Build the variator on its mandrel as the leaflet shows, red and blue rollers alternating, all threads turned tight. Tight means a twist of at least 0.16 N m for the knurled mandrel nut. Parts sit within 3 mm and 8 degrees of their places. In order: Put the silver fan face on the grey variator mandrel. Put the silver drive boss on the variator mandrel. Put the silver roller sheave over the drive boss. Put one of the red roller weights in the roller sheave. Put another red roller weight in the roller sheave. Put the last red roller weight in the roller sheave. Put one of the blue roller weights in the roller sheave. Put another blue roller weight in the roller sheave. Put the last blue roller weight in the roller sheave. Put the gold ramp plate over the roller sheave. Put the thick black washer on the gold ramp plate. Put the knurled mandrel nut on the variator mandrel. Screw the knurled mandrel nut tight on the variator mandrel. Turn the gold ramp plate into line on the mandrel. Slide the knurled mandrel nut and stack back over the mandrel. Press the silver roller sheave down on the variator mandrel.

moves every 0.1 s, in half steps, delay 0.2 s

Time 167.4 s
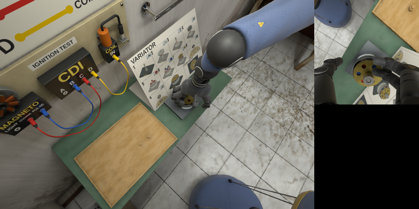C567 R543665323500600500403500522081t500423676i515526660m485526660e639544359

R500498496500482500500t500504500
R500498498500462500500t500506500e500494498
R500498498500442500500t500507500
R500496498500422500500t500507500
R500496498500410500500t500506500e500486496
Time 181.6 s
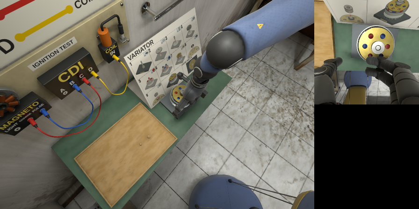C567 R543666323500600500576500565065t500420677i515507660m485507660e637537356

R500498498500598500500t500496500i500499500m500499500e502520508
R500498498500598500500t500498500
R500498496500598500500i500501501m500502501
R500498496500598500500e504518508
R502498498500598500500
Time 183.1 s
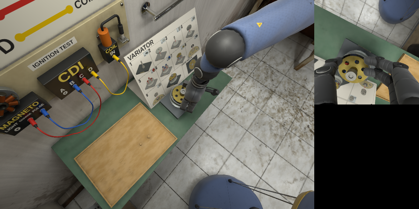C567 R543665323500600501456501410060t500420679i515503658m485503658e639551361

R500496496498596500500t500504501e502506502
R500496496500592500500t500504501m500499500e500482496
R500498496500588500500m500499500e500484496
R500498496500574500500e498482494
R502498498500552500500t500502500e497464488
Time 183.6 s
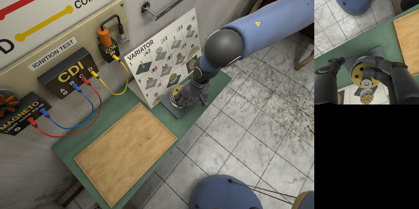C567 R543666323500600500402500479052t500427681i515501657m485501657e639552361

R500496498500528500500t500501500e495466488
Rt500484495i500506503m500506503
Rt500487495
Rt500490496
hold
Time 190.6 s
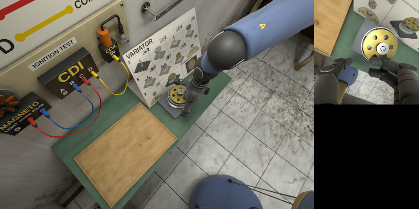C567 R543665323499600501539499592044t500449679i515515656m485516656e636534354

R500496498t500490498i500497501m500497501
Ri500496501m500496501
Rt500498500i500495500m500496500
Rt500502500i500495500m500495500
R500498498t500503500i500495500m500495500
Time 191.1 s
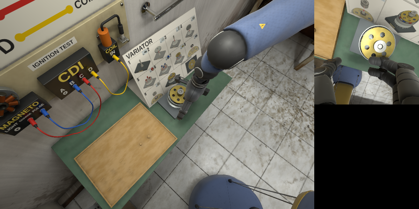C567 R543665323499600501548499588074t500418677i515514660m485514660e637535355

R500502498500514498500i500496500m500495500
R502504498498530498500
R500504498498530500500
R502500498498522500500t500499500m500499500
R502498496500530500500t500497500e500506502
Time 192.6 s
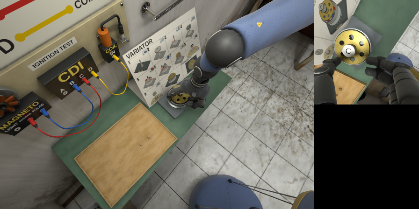C567 R543666323500600500591500460068t500416677i515507660m485506660e638544359

R502500498498596498500t500509503m500498498
R504500498498596498500t500508503i500498499m500498499e500520506
R504502498498594498500t500507502m500498499
R502502496498596498500t500507502i500498499e500520506
R502502498496596498500t500507502m500498499
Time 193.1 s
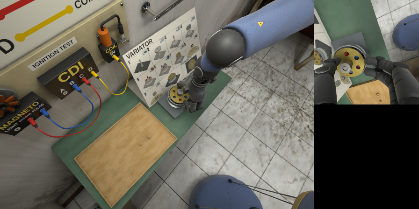C567 R543665323499600501535501406066t500416678i515504658m485504658e639548360

R502502498496586500500t500507502
R502500498498560500500t500506501i500499499e502514504
R500498496498540500500t500504501i500499499m500499499
R498496496498532500500t500504500i500498499m500499499
R500498496500530500500t500504500m500498499
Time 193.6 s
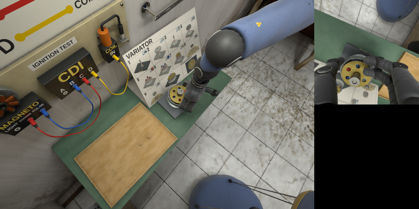C567 R543666324500600501459500409055t500424680i515502657m485502657e639552361

R502496498500530500500t500503501
R502496498500532500500m500499500
R500498498500542500500t500488496i500506504m500506504e498504500
R500498496500566500500t500487496
R500496496500586500500t500489496e498512502
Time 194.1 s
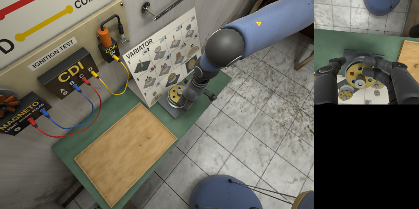C567 R543666323500600500431500428049t500429681i515500657m485500657e640554362

R500498496500590500500e498486496
R500498496498588500500i500501500e498482494
R500496496500582500500m500501500e500490498
R502498498500562500500t500500502i500498499m500498499e500478494
R500498498500540500500t500506503i500496497m500496497e497462488
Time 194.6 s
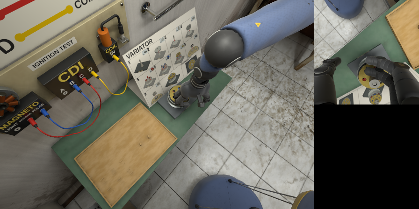C567 R543666323500600500400500497067t500417677i515506660m485506660e639551361

R500496498500518500500t500512504i500494496m500494496
hold
hold
Ri500499500
R502498496500500500500
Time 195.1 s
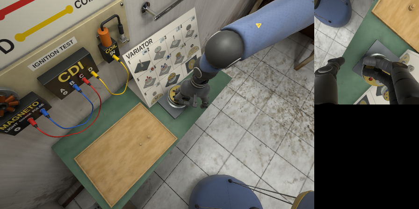C567 R543666323500600500403500522052t500427681i515501657m485501657e638546359

R502496496500504500500t500487496i500527504m500527504
R500496498500514500500t500495496
R500496498500520500500t500497496
R500498500500514500500t500503498
R500500500500504500500t500502499m500506501e500500500
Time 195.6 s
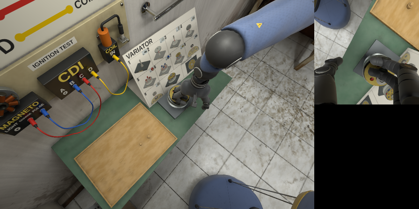C567 R543666323500600500404500527073t500421678i515518660m485515658e638546359

R498500502500496500500t500503499
R498498502500486500500t500506500
R500498502500466500500t500507500
R500498500500446498500
R500498496500424498500e496488496
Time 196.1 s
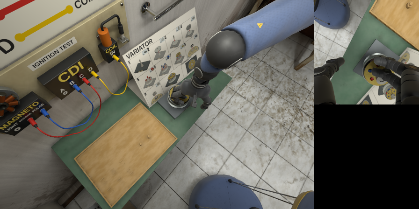C567 R543666323500600501403499524076t500427677i515527660m485525659e638546359

R500496496500410500500t500502500
R500496496500404500500e502484496
R502498498502404500500t500502500
R500496498502404500500t500496500i500499499e498484494
R500498498500404500500t500495501i500497498m500498499
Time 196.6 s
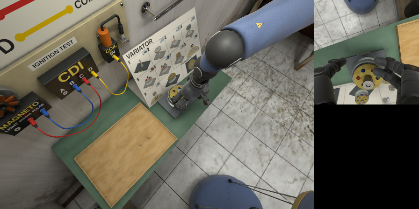C567 R543666323500600500414500449073t500432677i515527660m485527660e638542358

R500498498500402500500t500501502i500495498m500495498e500484494
R500498498500404500500t500509503i500493498m500493498
R500496498502404500500e496482492
R498496496500404500500t500508501i500497499m500497499
R492500492498400500500t500510501e494486492
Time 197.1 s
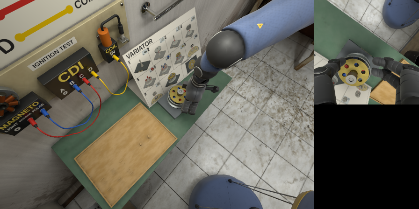C567 R544665324500600500486500401069t500430678i515522658m485522658e637537356

R489498489498398502500e495484490
R495498484498398502500e495484490
R501496482498396500500e498484492
R507496484498398498500e496486492
R510500491500402498500e494488492
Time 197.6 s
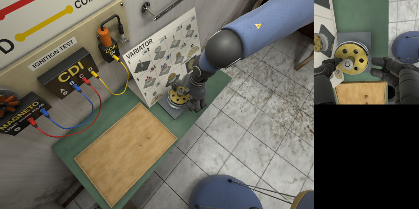C567 R542666325499600500569501428082t500415675i515520658m485520658e635531353

R508500498500402500500e496486492
R504502498500402498500e491484490
R500502498500404498500
R498498498500404498500e487482487
R500496496500404500500
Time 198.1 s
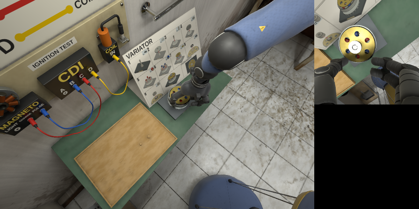C567 R543666323500600500599500512060t500437679i515520658m485520658e634525350

R500496496502404500500e489478485
R502498498502402500500
R500496498500404500500e489478485
R500496496500404500500
R502498498500406500500
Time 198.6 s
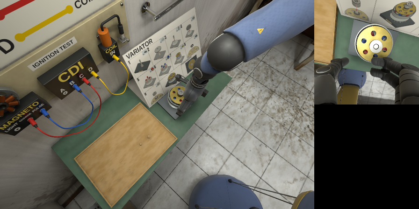C567 R543666323500600500551500586060t500438679i515520658m485520658e631519346

R502498496500420500500e498502500
R492496496500442500500e507530520
R486498495500464500500e501536520
Re497520510
R490500493
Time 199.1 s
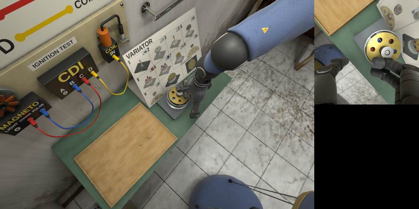C567 R545665324500600500486500599061t500438679i515522658m485520658e632517345

hold
hold
hold
Rt500497500i500499501m500501501e490514505
R490500493500498498500t500498500i500499500e493524510
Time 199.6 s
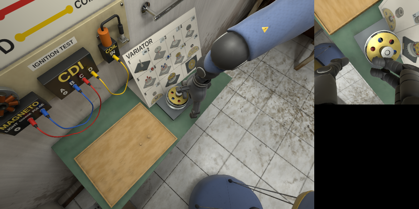C567 R544665324499600500484499599060t500438679i515522657m485520658e633519346

R490500493500502498500t500500499i500498500m500499500e497528514
R490500493498508498500t500502500e497534516
R490500493498526498500m500499499e506556530
R492500494498548498500e504556528
R496500498498572498500
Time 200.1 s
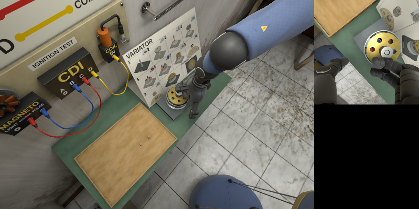C567 R543665323499600500492500600060t500438679i515521657m485520658e634524349

R500498498498588498500
R502498496500596498500e503526512
R502496498500598500500t500481498i500498503m500498503
R500496496500598500500
R502498498500600500500t500484497i500497502e505524512
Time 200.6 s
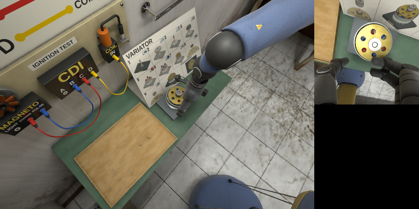C567 R543666323500600500562500578059t500438679i515520658m485519657e636534354

R500498498500598500500t500493498i500495500m500496500
R500498498500598500500i500495500m500495500e503524510
R500498498500598500500i500495500m500495500e500518506
R500498498500596500500t500501500i500495500m500495500e500504502
R500498496500588500500t500498500i500495500m500495500
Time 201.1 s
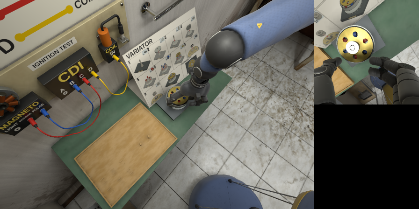C567 R543666323500600500600500497074t500418676i515514660m485514660e637540357

R502498498500588500500t500497501i500495500m500495500e502514506
R504500500498592498500t500502502i500499500m500499500
R504498498498594500500t500511503i500498498m500498498
R502500498500594500500t500516504i500496497m500497497e502522508
R502500498498596498500t500517504i500495497m500495497
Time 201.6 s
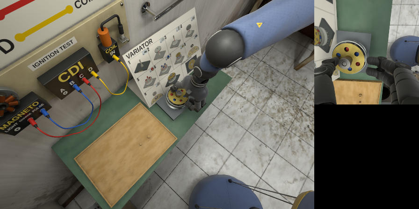C567 R543665323499600500563500422074t500413676i515509660m485509660e638542358

R502502496498594498500e500520506
R502504496496594498500m500498499
R502504496496594498500t500507501e500524508
R502500498496596498500
R502498496498594500500e502520506
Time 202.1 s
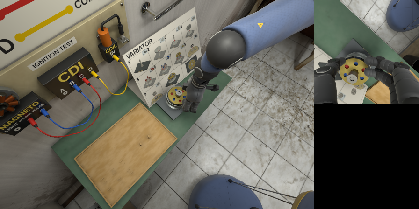C567 R543666323499600501479501402053t500429680i515504657m485504657e639546360

R502498496498594500500
R500496496500596500500t500486496i500502503m500502503e502518506
R500496498500596500500
R500498496500594500500t500488497m500502503e502516506
R500498498500592500500i500501501
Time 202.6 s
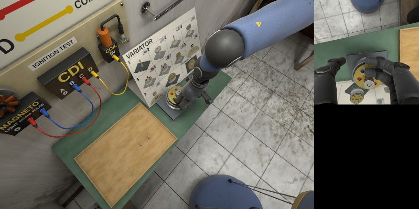C567 R543666323500600500411500454058t500425678i515505658m485505658e639551361

R500496498500576500500e500492498
R500498498500554500500t500498500e497460488
R500496498500528500500t500501503i500498499m500497499
R502496500500492500500t500508504i500495497m500495497e504518506
R502500500t500513504i500494496m500494496
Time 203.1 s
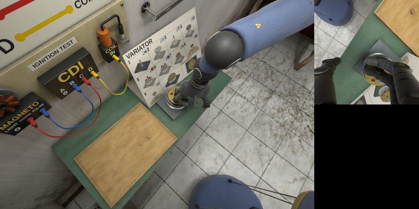C567 R543666322500600500401500517067t500417676i515506660m485507660e638549360

hold
Ri500498499
Rm500499500
Rt500501500
Rt500485496i500506504m500506504
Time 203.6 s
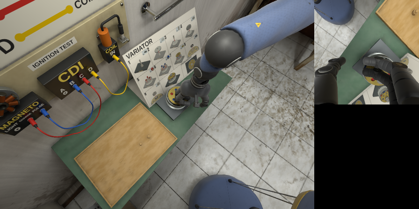C567 R543666323500600500401500514050t500428681i515500656m485500656e639550361

R500498498500512500500t500488496e500492498
R500498498500528500500e498476492
R500496498500538500500t500497498
R500498498500542500500i500501500e500498500
R500498500500542500500e498484494
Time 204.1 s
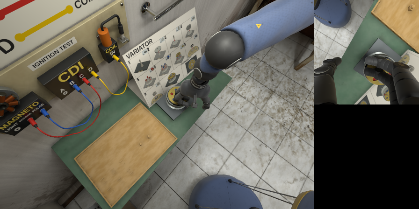C567 R543666322500600500404500527066t500417677i515506660m485504659e638547360

R500498502500540500500t500498501i500499499m500501500e497472490
R500498500500536500500t500507504i500495498m500498499
R500498500498532500500t500517505i500492495m500494496
R500498498498520500500t500523505i500491494m500492495
R502498498
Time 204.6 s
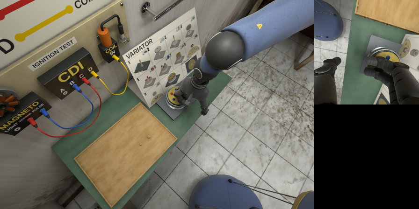C567 R543666323500600501419500559063t500418679i515504659m485503658e637543358

Rt500510501i500497498
Rt500477495i500509506m500509506
Rt500479494m500510506
hold
Rt500494497
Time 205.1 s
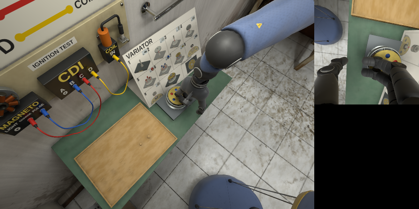C567 R543666323500600500423500563051t500427681i515501657m485500657e638544359

Rt500498499
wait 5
Rt500501502i500498499m500499499
Rt500510504i500494496m500495497
Rt500520506i500490494m500492495
Rt500520504m500492495
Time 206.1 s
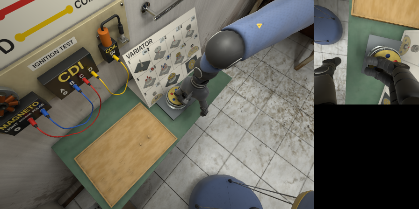C567 R543666323500600500423500563067t500416677i515506660m485505659e638544359

Rt500514502m500495497
Rt500507500
Rt500504500
Rt500477494i500510506m500510506
Rt500478494
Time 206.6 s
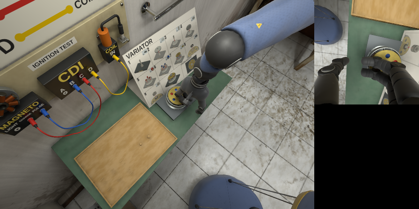C567 R543666323500600500423500563036t500438682i515496654m485497654e638544359

hold
Rt500494498
Rt500500499
Rt500501500
hold
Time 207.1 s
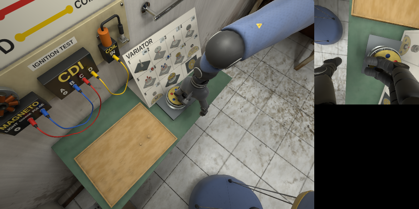C567 R543666323500600500423500563066t500418677i515506660m485505659e638544359

hold
Rt500499500
hold
Rt500497501i500499499m500500499
Rt500508504i500495497m500496498
Rt500518505i500491494m500492495
Rt500522504i500491494m500491495
Rt500515503
Rt500508501i500498499m500498499
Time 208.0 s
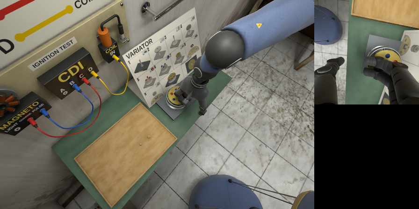C567 R543666323500600500423500563049t500429681i515500656m485500656e638544359

Rt500504500
hold
hold
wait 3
Rt500477495i500510506m500510506
Rt500478495
